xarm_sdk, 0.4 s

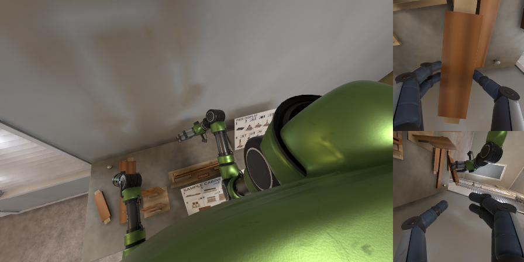R 448 -132 366, 11 93 -34, -23 36 90, 38, tips 0 -28 146, 12 27 146, -12 27 147. L 456 232 197, 37 -2 -93, 38 91 13, 50, tips 0 31 144, 12 -35 147, -12 -36 146. Base. Camera 92 -33 1047, 45 -25 -85, -48 -88 0
right.set_servo_cartesian([447.5, -132.3, 366.4, 110.8, 14.6, 178.6])
right.set_gripper_position(254)
right.move_thumb(0.0, -28.0, 145.6)
right.move_index(11.5, 26.9, 146.3)
right.move_middle(-11.5, 26.7, 146.5)
left.set_servo_cartesian([455.9, 232.0, 196.8, 171.7, 20.5, 154.3])
left.set_gripper_position(337)
left.move_thumb(0.0, 31.5, 144.2)
left.move_index(11.5, -35.5, 146.6)
left.move_middle(-11.5, -35.6, 145.8)
base.move(0.0, 0.0, 0.0)

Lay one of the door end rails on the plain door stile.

right.set_servo_cartesian([434.2, -90.9, 346.1, 125.3, 22.6, 197.4])
right.set_gripper_position(257)
right.move_thumb(0.0, -28.2, 145.6)
right.move_index(11.5, 26.4, 146.2)
right.move_middle(-11.5, 26.3, 146.4)
left.set_servo_cartesian([444.1, 107.8, 238.3, 169.1, 26.6, 132.7])
left.set_gripper_position(236)
left.move_thumb(0.0, -1.7, 131.5)
left.move_index(11.5, -0.6, 135.6)
left.move_middle(-11.5, -12.0, 140.0)
base.move(0.0, 0.1, 0.0)
